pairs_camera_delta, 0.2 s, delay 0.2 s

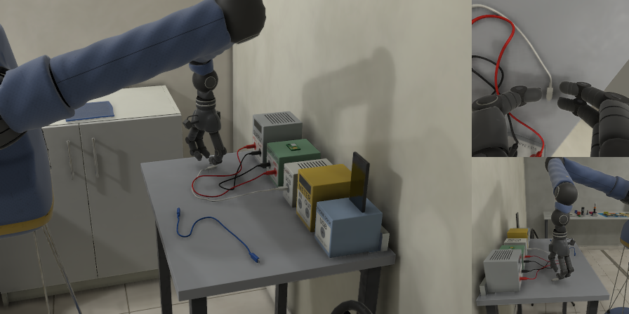R -89 10 1797, 1 91 41, -63 -31 71, 26, tips 0 -25 159, 15 24 160, -15 23 160. Camera 778, 0 -91 -41

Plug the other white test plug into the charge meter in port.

position x=+0 y=+2 z=+0 rotation rx=+0.3 ry=+0.3 rz=+0.1 grip=-6 thumb thumb_x=+0 thumb_y=+3 thumb_z=-1 index index_x=+0 index_y=-3 index_z=+0 middle middle_x=+0 middle_y=-3 middle_z=-1
